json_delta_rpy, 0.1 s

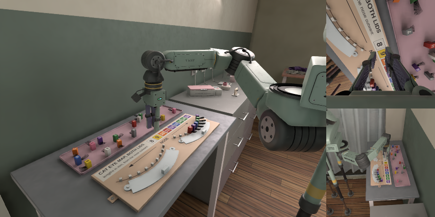R 643 42 68, -1 0 -100, 95 -32 -1, 24. Base. Camera 243 509 391, 56 -73 -38, -79 -61 1

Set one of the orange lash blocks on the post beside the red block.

{"arm": {"position": {"x": 14.8, "y": 22.3, "z": 0.0}, "rotation": {"roll": -0.1, "pitch": 0.0, "yaw": -2.0}}}
